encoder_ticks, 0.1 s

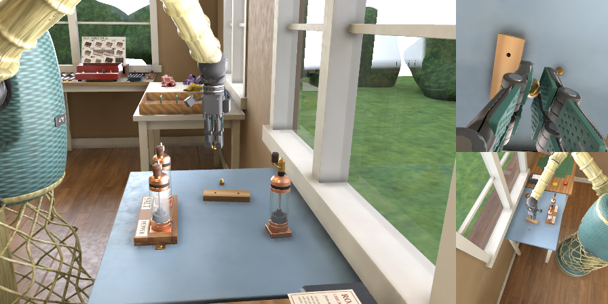R joints 130 10 49 110 -56 -52 78, 627 87 967, 1 1 -100, 8 100 1, 11. Torso joints 614. Base. Camera 711 -1111 1310, -3 95 -30, 100 4 1
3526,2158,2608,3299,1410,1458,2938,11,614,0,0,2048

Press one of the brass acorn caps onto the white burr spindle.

3562,2210,2622,3364,1406,1433,2891,0,612,0,0,2048
